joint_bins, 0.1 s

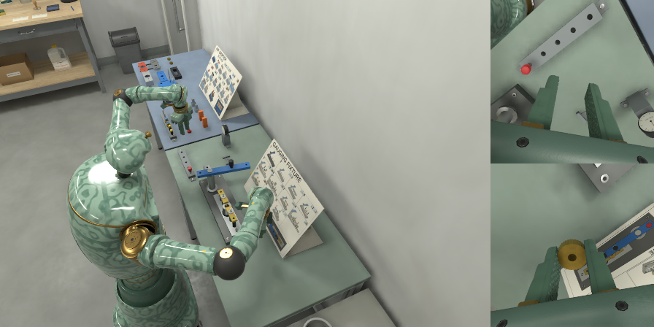R joints 119 46 -111 102 -108 97 -128, 506 -238 121, 1 -1 -100, 48 88 0, 27. L joints 145 78 -116 119 151 -126 36, 385 378 212, 0 0 -100, 77 64 0, 30. Torso joints 282. Base. Camera 182 -898 1252, 26 65 -71, 92 -39 -2

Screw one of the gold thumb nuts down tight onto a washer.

129 120 132 134 130 129 129 40 128 128 128 128 128 128 128 70 128 128 128 128
